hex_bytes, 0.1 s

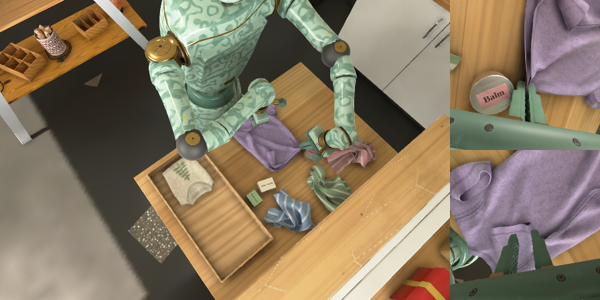R 113 952 471, 0 100 0, 30 0 -95, 21. L 305 992 381, -39 90 19, -57 -40 72, 3. Base. Camera 1011, -1 94 34, 100 1 0

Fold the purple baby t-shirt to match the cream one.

80580B7FC8008017AACF8800800800800800800F89800800800
